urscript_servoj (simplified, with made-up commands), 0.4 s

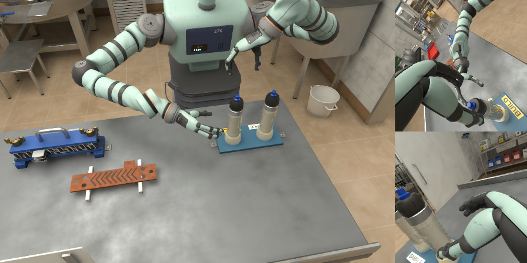R joints 68 68 -54 107 -77 21 -135, 559 -70 117, -16 93 -34, 99 17 0, 70, tips 13 -2 104, 18 81 105, 4 81 106. L joints 108 45 -47 79 147 -107 10, 511 21 269, 1 0 -100, 0 100 0, 64, tips 13 0 105, 18 -78 106, 4 -77 105. Torso joints 172. Base. Camera 1145 -211 711, -68 10 -72, 17 99 -1
right: servoj([1.1938, 1.1855, -0.9421, 1.8725, -1.3380, 0.3702, -2.3555])
right: rq_move(33)
right: set_thumb([0.013, -0.002, 0.104])
right: set_index([0.018, 0.081, 0.105])
right: set_middle([0.004, 0.081, 0.106])
left: servoj([1.8818, 0.7852, -0.8149, 1.3770, 2.5593, -1.8598, 0.1743])
left: rq_move(51)
left: set_thumb([0.013, 0.000, 0.105])
left: set_index([0.018, -0.078, 0.106])
left: set_middle([0.004, -0.077, 0.105])
set_torso([0.172])
set_base([0.000, 0.000, 0.0000])

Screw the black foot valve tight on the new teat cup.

right: servoj([1.1314, 1.2246, -0.8081, 1.8345, -1.2134, 0.5014, -2.5370])
right: rq_move(31)
right: set_thumb([0.013, -0.003, 0.105])
right: set_index([0.018, 0.080, 0.105])
left: servoj([1.8776, 0.8905, -0.8077, 1.5314, 2.5633, -1.8130, 0.2952])
left: rq_move(52)
left: set_thumb([0.013, -0.001, 0.105])
left: set_middle([0.004, -0.078, 0.105])
set_base([0.000, 0.000, 0.0001])
